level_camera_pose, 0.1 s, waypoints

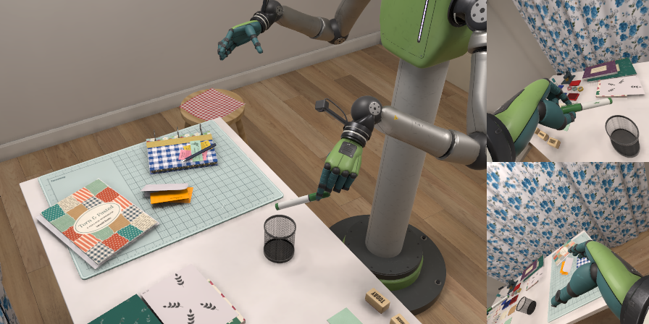R -17 787 1511, 2 28 -96, -100 2 -1, 96, tips 15 -12 123, 21 106 124, 4 106 125, -13 107 122, -28 104 102. L 169 849 926, -34 91 -25, 30 36 88, 5, tips 15 -33 124, 16 -60 125, 7 -45 63, -10 -42 56, -22 -42 51. Camera 1092, -1 63 78, 100 1 0
R496697628502528404400502499096t500500500i500500500m500500500r500500500l500500500 L542712482466591475530536588005t500500500i500500500m500500500r500500500l500500500

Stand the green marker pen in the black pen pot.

L541711482468591474538537585000t501488496i501511496l501501501
